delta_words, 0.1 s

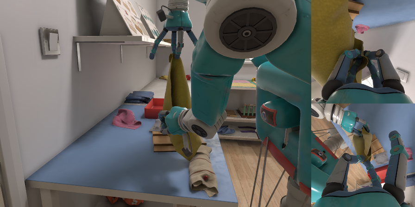R 64 21 673, 0 100 0, -18 0 98, 0, tips 0 -5 119, 75 0 122, 0 8 121, -76 0 122. L 32 226 660, -42 31 85, -54 67 -51, 1, tips 0 7 120, 6 0 120, 0 -7 120, -8 0 121. Base. Camera 371, 0 24 97, 100 0 0

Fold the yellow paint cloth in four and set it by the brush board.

R right 0 open 1t500513491i500500500m500475481r500500500 L right 0 close 1t500484489i478500483m500524481r525500481 B500500500
